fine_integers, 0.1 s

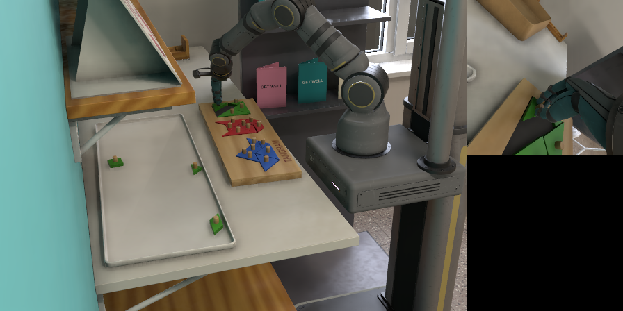R 326 -463 42, -1 0 -100, -18 -98 0, 6, tips 13 31 105, 21 49 105, 5 50 105. Base. Camera 729 1294 736, -22 -87 -44, -96 26 -3
32623,-46265,4193,-31269,2896,135,597,1262,3083,10463,2051,4900,10515,530,4978,10495,0,0,0

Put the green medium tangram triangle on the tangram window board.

32785,-46439,3918,-31274,2889,127,276,1278,3339,10340,2014,4767,10473,527,4969,10438,1,3,0
